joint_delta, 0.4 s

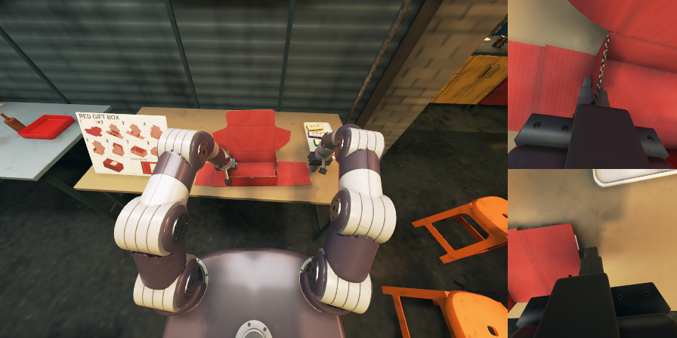R joints 15 39 28 68 5 37 -18, 556 -306 27, 15 1 -99, 0 -100 -1, 0. L joints -8 26 40 83 -39 4 48, 564 122 25, 48 -3 -88, 1 -100 4, 6. Torso joints 636. Base. Head 0 51. Camera 18 -1 706, 62 0 -78, 0 -100 0

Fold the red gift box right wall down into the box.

R486502508506498485517500 L503500502501500491499494
